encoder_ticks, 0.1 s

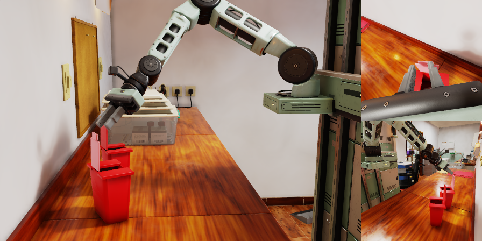R joints 27 54 48 106 -8 -6 -43, 839 59 280, 56 55 -63, 69 -72 -1, 27. Torso joints 914. Camera 698 1149 494, -7 -98 -19, -100 7 0
2358,2666,2592,3249,1953,1979,1564,27,914

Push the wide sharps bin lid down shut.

2218,2608,2467,3124,2015,2132,1618,14,914
